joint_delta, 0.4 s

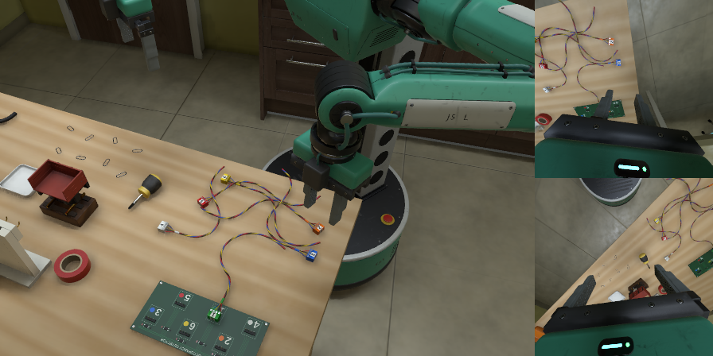R joints 105 16 -87 87 -75 98 -107, 578 6 285, 0 0 -100, 0 100 0, 110. L joints -48 101 53 117 95 -88 48, 479 446 190, 8 4 -100, -21 98 2, 40. Torso joints 577. Camera 797 764 750, -37 -56 -74, -83 56 -1

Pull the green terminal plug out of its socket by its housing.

R501500501500501501500500 L475648410383506657581500
